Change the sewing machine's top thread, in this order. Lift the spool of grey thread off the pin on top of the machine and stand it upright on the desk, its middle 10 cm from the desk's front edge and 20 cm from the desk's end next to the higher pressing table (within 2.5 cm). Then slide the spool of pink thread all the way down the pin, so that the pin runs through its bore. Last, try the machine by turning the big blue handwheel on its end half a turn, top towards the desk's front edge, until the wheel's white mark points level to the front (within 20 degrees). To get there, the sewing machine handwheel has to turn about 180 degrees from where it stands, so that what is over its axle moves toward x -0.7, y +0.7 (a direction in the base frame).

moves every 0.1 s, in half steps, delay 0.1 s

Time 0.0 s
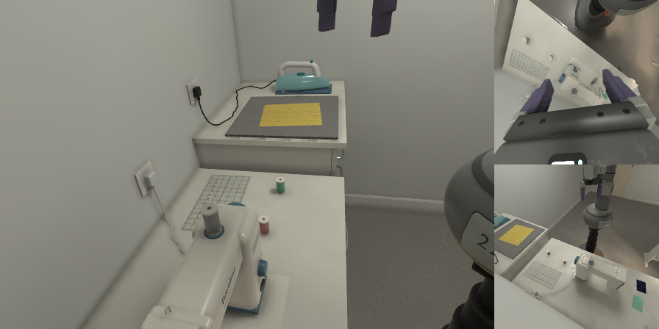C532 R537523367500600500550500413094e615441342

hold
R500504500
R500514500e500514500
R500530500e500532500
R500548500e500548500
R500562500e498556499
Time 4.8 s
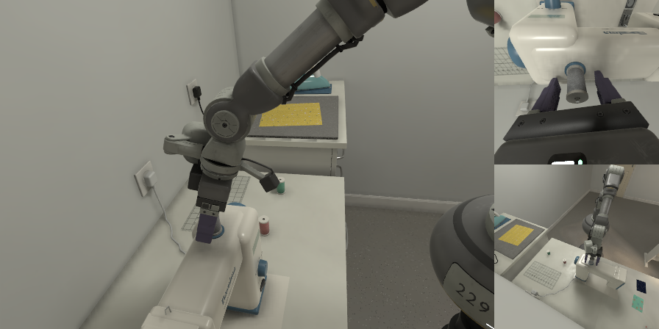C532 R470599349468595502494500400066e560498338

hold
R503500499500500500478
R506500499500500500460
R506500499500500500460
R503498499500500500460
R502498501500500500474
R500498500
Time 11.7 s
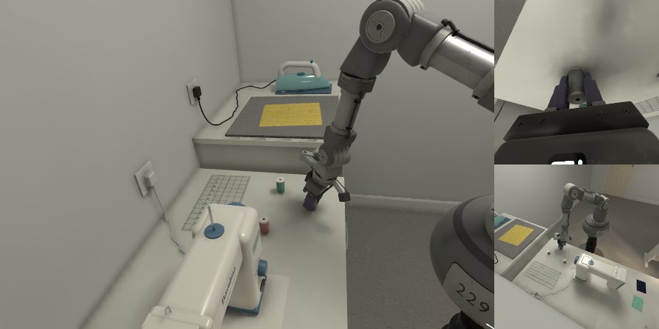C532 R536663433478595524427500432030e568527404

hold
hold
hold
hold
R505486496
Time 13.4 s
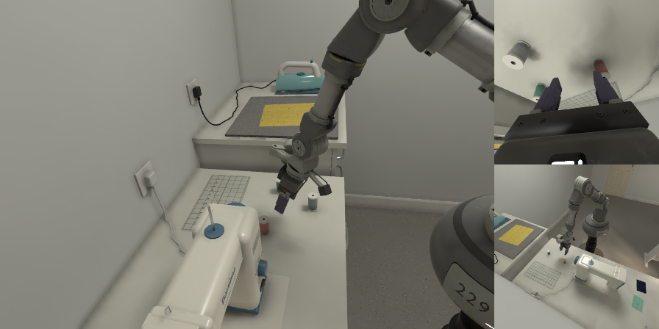C532 R513645415473594519443500418062e559514383

R433506456499486502500
R457504471
hold
hold
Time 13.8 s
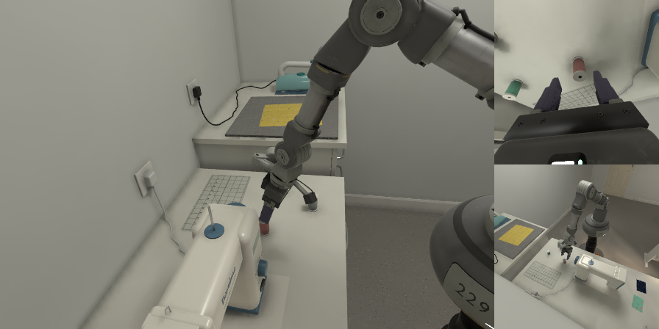C532 R500646407471594516451500413062e553517376

hold
hold
R500500500
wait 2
R493524503
R484548507
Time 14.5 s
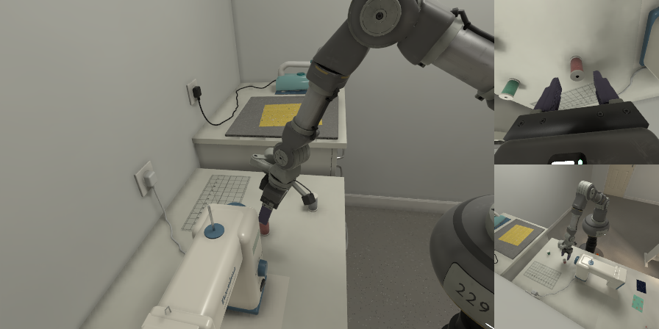C532 R500646406471594516452500412062e553517376

R477574511
R473584514
R476574513
R482558510502500501500
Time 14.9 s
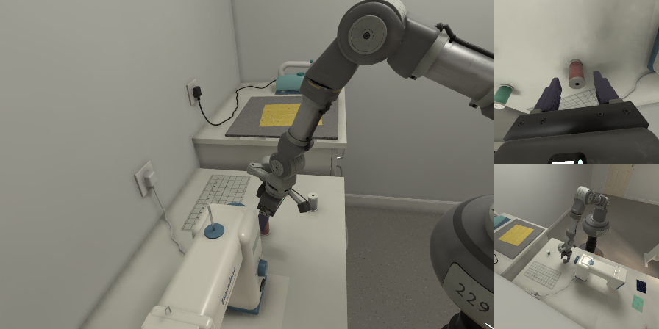C532 R497655408471594516452500412062e549526378

R489536507
hold
hold
hold
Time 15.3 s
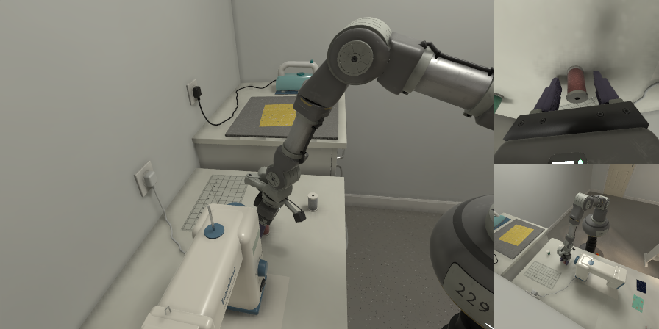C532 R494663409471594516452500412062e546533380

hold
R500500500500500500460
R501500498500500500460
R501500498500500500460
R501498498500500500466
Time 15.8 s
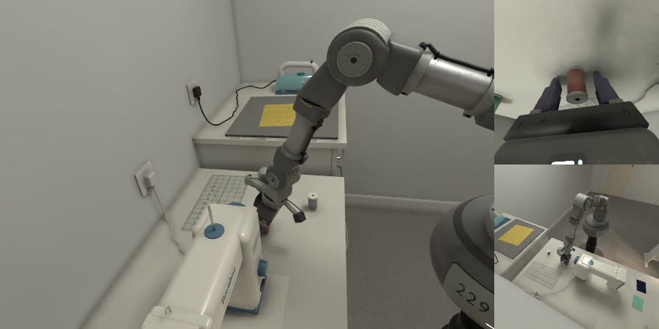C532 R494663409471594516452500412062e546533380

R500498500
hold
R500494500
R500474500500498500500
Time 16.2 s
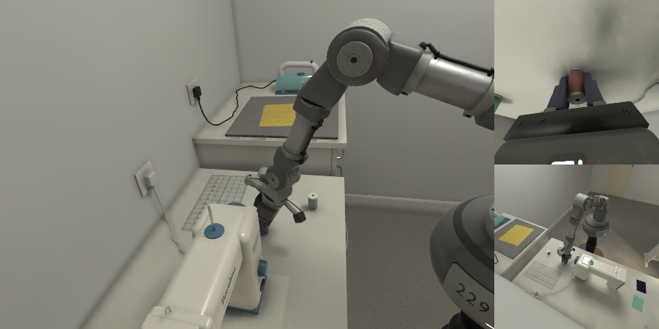C532 R494663409471594516452500412031e546533380

R499446497500496500500
R496408491500492500500
R494380482500490500500
R488364469500488500500
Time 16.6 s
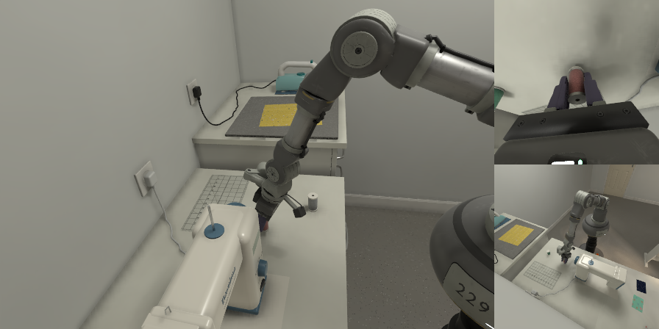C532 R494657409470594516453500412030e548528379

R484360457500486500500
R480360448500484500500
R477362441498484499500
R475362438498482499500
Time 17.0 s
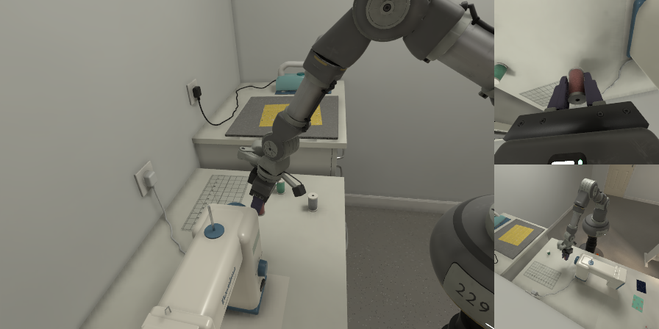C532 R492636403469594514459500409030e554512371

R474362435498482499500
R474362435501482498500
R476362436500482500500
R476364436500482500500e548444441
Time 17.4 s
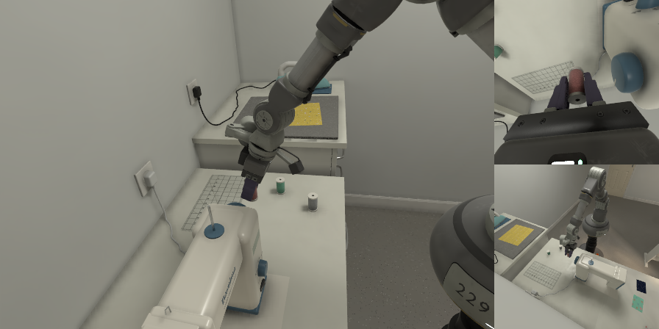C532 R488615394468594511468500405030e561500361

R475364438500482500500
R474366432500482500500
R471372426500482500500
R466388411500482500500
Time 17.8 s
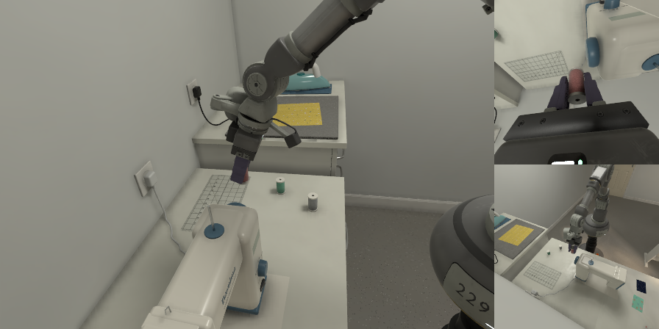C532 R484594384467594508478500403030e569492352

R459410395498482499500
R452440379498482499500
R449466370500484500500
R451488378500486500500
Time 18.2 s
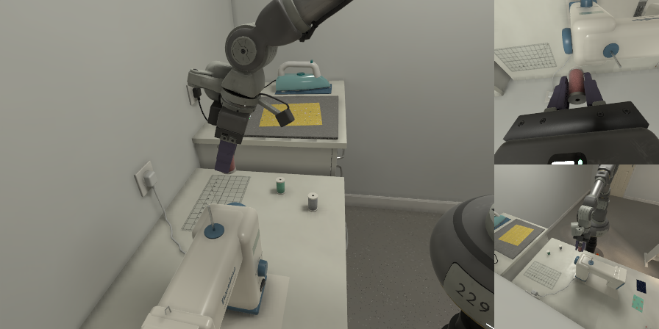C532 R478579369467594504487500401030e572488346

R458504392500490500500
R471518426
R483526455
R492522479
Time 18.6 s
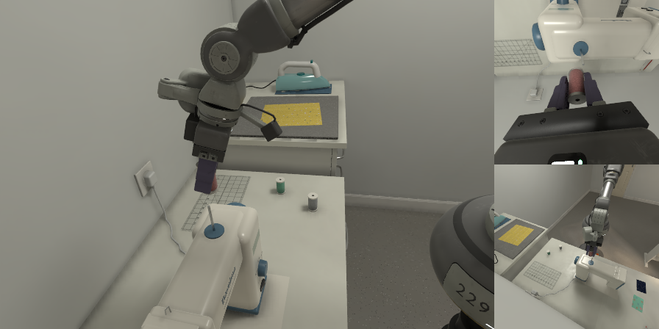C532 R472578352467594503493500400030e569490339

hold
hold
hold
hold
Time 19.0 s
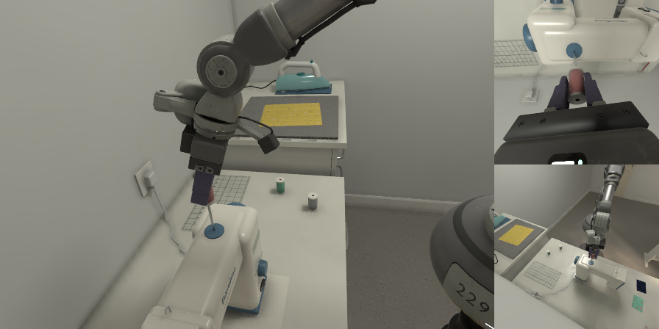C532 R471581349467594502493500400030e567491338

R500500500
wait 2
R500502500
R503504499
R503508499
R503512499
R500514500
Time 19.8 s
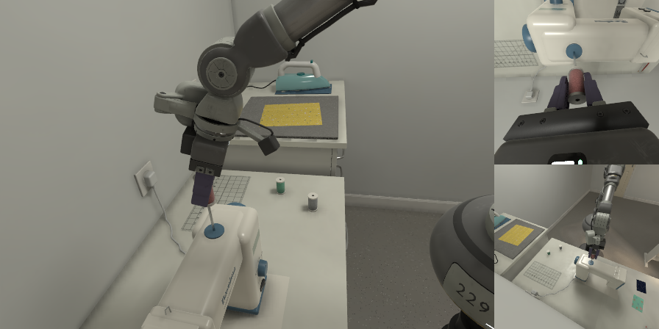C532 R471581349467594502494500400030e567492338

R500516500
R500514500
R502514501
R502512501
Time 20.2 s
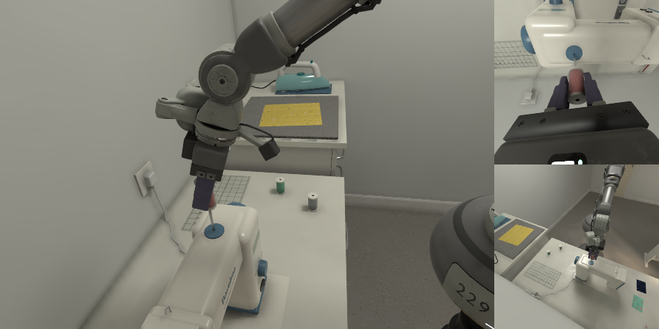C532 R471584349467594502494500400030e566492338

hold
hold
hold
hold
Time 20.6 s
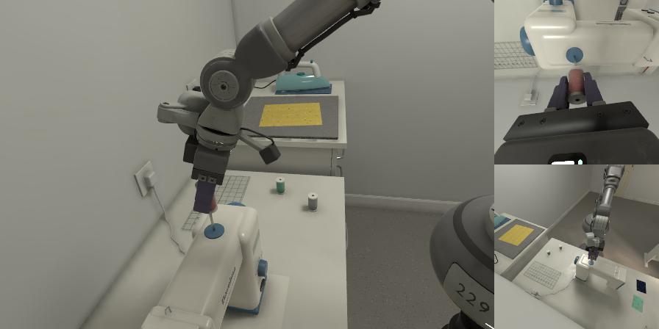C532 R471585349467594502494500400030e566493339

R501522498
R501546498
R501566498
R500572500
R502562501
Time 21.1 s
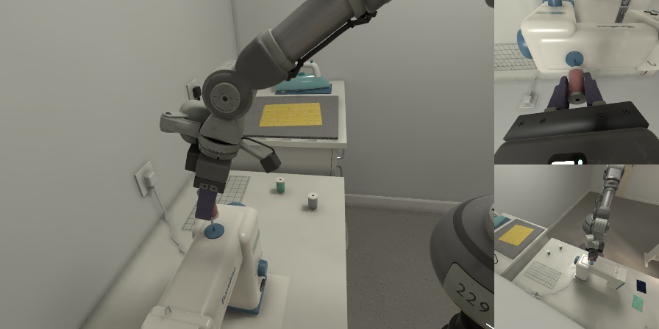C532 R471591349467594502494500400030e564494339

R500546500
R502526501
hold
hold
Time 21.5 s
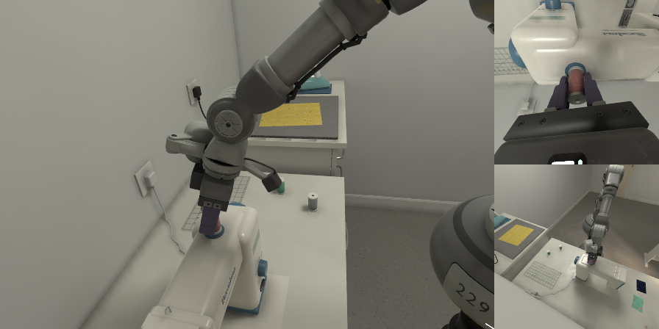C532 R471599349467594502494500400030e560497339

hold
R500504500500500500532
hold
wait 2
R500502500
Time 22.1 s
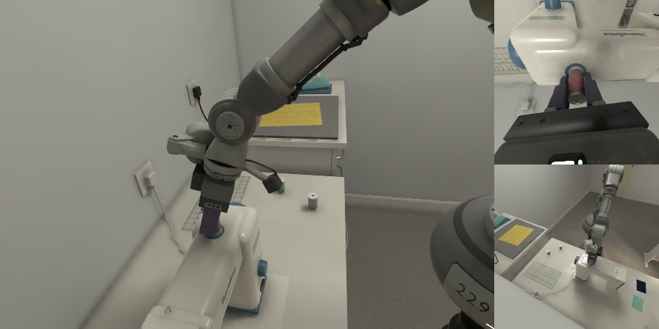C532 R471599349466594502494500400035e560497339

hold
R502494501500500500528
R509474501
R518450502
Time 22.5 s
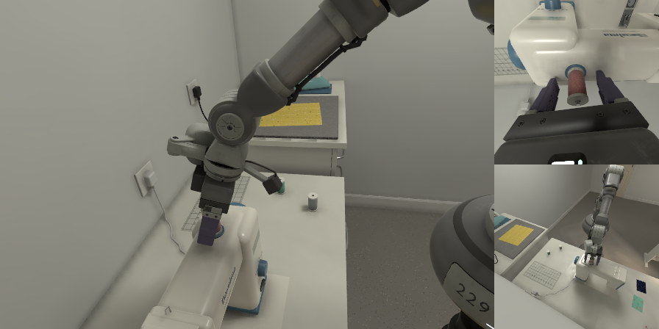C532 R471600349466594502494500400083e560497339

R532424505498500499500
R540414515495502497500
R545436534481510488500
R545466553464518478500
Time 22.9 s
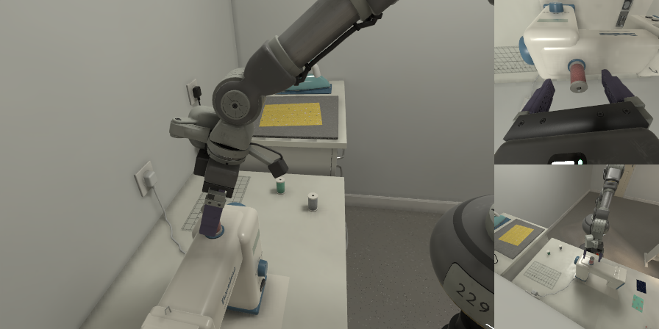C532 R474590350467594502493499400090e566492339

R540494565452526471500
R537510570443528467500
R534514568441530466500
R532514567440530468500
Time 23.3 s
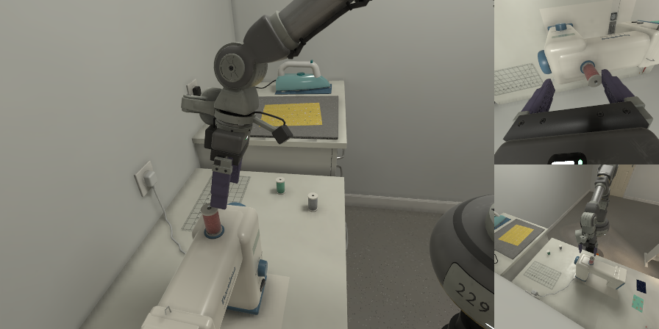C532 R481587358478596485481481404090e567492349

R528514562440530468500
R527514559441530466500
R525514555441530466500
R522516549441532466500
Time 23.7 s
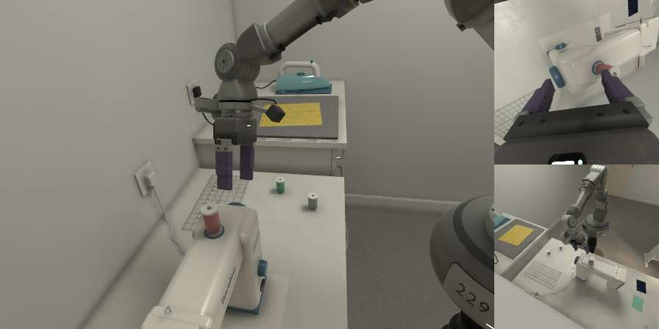C532 R485589368490590458461458418090e562500363

R518518544443532467500
R515522540443532467500
R510526537443530467500
R508530533441530466500
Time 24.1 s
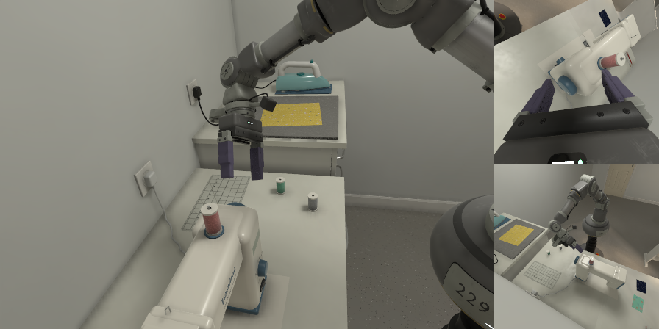C532 R488592375496575433439445442090e557512376

R504534528441530466500
R501538524441530466500
R496544521442530469500
R492552516442532469500
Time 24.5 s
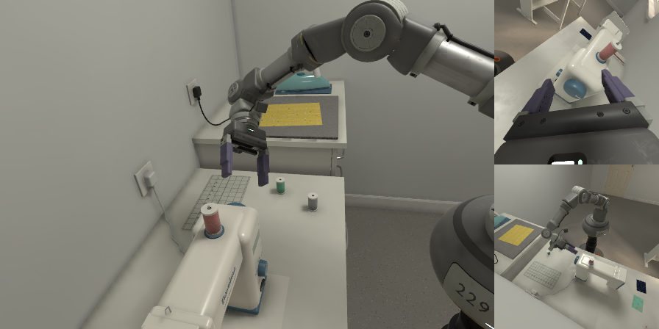C532 R489597380496551414422445471090e554528388

R487560513443532467500
R484568511441532466500
R479576508441530466500
R476580504444530468500
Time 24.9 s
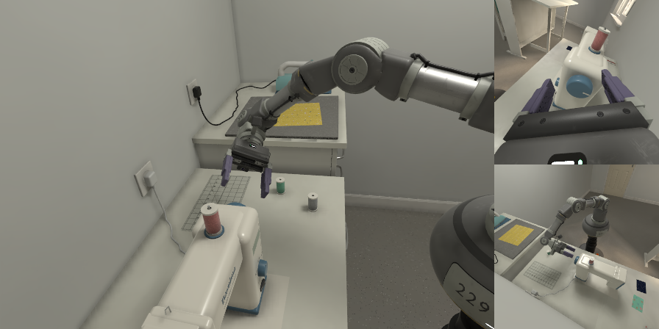C532 R487605382487525404411455501090e553546397

R475568483456524476500
R476548459470516484500
R479526447
R484512450
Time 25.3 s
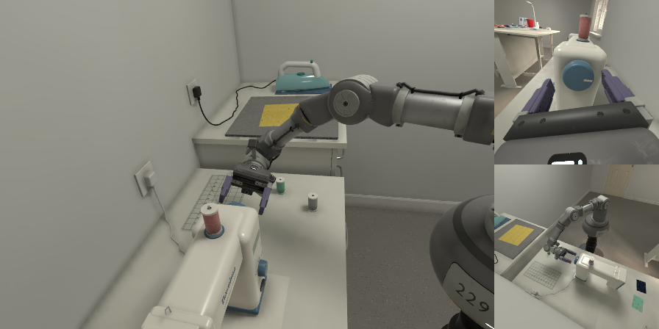C532 R484616381476502403407472522090e553563400

R490504466498502499500
hold
hold
hold
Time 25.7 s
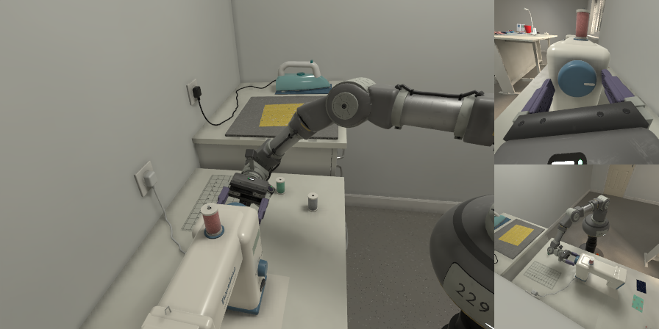C532 R482618375475500403407474525090e552563398

R500500500
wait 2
R498498496500500500490
R498498492500500500468
hold
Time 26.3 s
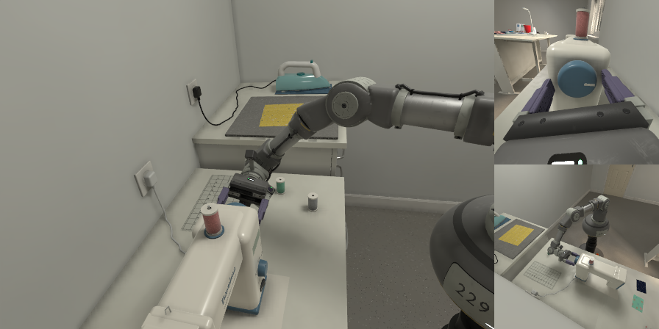C532 R481618374474500403407474525090e551563398

R499498494
hold
hold
hold
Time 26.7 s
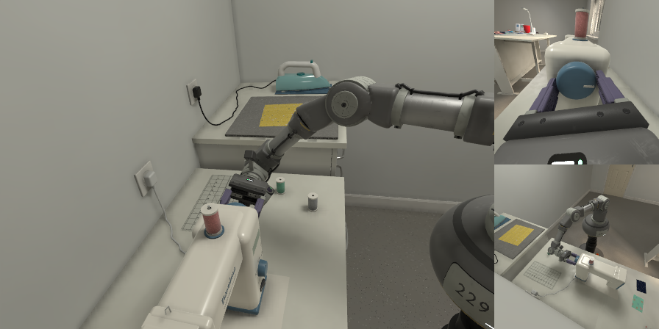C532 R481618374474500403407474525072e551562398

R501498498502500504500
R501498498506500520500
R501498498512500542500
R501498498520500571500
R503498499526500598500
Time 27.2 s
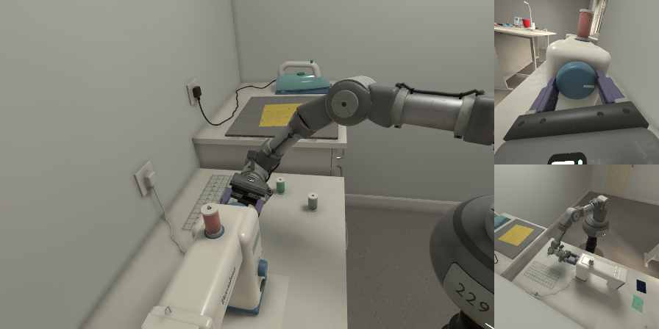C532 R481618374474500403411462524072e551562398

R503500499533500621500
R503500499538500636500
R503500499540500645500
R504500498541500647500
